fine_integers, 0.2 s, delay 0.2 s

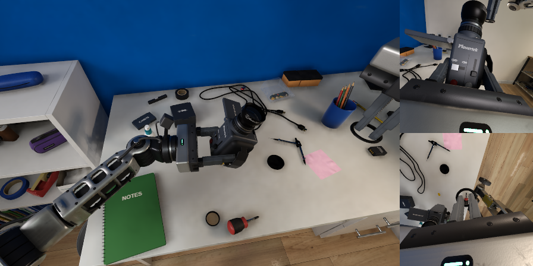R 340 -266 324, 0 0 -100, -79 -62 0, 12. L 396 -48 187, 10 -99 7, -99 -10 -6, 68. Base. Head 3 50. Camera 117 4 557, 64 3 -77, 5 -100 0
33955,-26553,32402,-28214,13766,84,1246,39554,-4809,18738,12024,-11536,13626,6783,0,0,0,526,8730

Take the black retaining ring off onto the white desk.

33108,-29076,23176,-26958,16190,54,1700,38077,-7221,16483,13380,-13699,11370,5749,-11,0,-1,525,8728
